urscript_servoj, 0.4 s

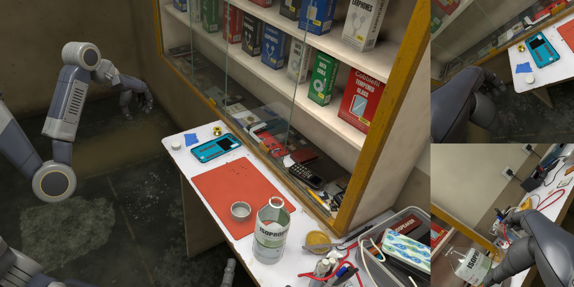R joints -83 17 136 94 95 -46 -19, 492 -349 108, 88 48 7, 47 -88 8, 96, tips 15 -13 123, 21 105 124, 4 107 125, -12 107 122, -28 105 102. L joints -44 40 54 120 -32 -101 -17, 460 224 155, 0 0 -100, -97 -26 0, 43, tips 15 -18 124, 21 -76 125, 4 -75 125, -13 -76 122, -28 -78 109. Torso joints 497. Camera 263 -586 699, 38 67 -63, 87 -49 0
servoj([-1.4571, 0.2922, 2.3781, 1.6379, 1.6585, -0.8015, -0.3315]) # right
rq_move(0) # right
set_thumb([0.015, -0.013, 0.123]) # right
set_index([0.021, 0.105, 0.124]) # right
set_middle([0.004, 0.107, 0.125]) # right
set_ring([-0.012, 0.107, 0.122]) # right
set_little([-0.028, 0.105, 0.102]) # right
servoj([-0.7715, 0.6919, 0.9343, 2.0944, -0.5638, -1.7588, -0.2986]) # left
rq_move(142) # left
set_thumb([0.015, -0.018, 0.124]) # left
set_index([0.021, -0.076, 0.125]) # left
set_middle([0.004, -0.075, 0.125]) # left
set_ring([-0.013, -0.076, 0.122]) # left
set_little([-0.028, -0.078, 0.109]) # left
set_torso([0.497])

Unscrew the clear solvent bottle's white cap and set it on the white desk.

halt
